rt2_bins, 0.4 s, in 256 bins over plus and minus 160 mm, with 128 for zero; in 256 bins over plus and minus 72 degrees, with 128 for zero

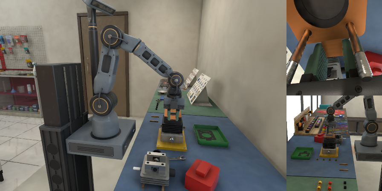R 405 21 164, 0 -1 -100, 100 0 0, 27. Base. Camera 382 -715 456, -16 96 -25, 99 17 1

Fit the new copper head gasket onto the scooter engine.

0 128 128 115 128 128 128 130 128 128 128
